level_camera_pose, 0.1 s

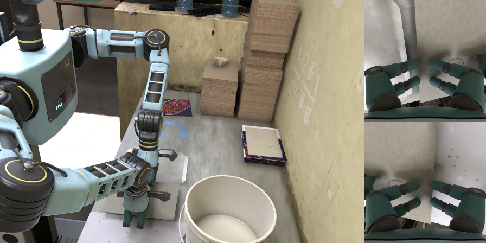R -80 745 649, 2 97 24, -10 24 -97, 17, tips 19 -16 109, 19 17 109, -19 17 109, -19 -16 109. L -68 746 767, -2 97 -24, -10 -24 -97, 16, tips 19 16 109, 19 -17 109, -19 -17 109, -19 15 109. Base. Camera 1528, 3 54 84, 100 -6 0
R480686412502597524490524403017t500500500i500500500m500500500r500500500 L483687442498597476490476403016t500500500i500500500m500500500r500500500 B500500500

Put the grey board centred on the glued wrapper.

R480684413502597524490524403015t500500501i500499499m500499499r500500499 L483684441498597476490476403015i500501500m500501500
